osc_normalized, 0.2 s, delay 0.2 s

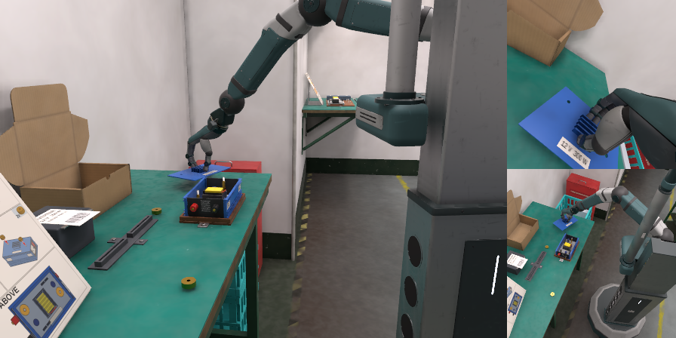R 412 605 56, -4 3 -100, 58 82 0, 29, tips 15 24 124, 21 69 125, 4 69 125. Base. Camera -835 489 376, 97 -4 -26, -5 -100 -1

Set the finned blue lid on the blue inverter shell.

[-0.029, -0.075, 0.249, 0.000, 0.000, 0.000, 0.69, 0.000, 0.000, 0.000, 0.000, 0.000, 0.000, 0.000, 0.000, 0.000, 0.000, 0.000, 0.000]
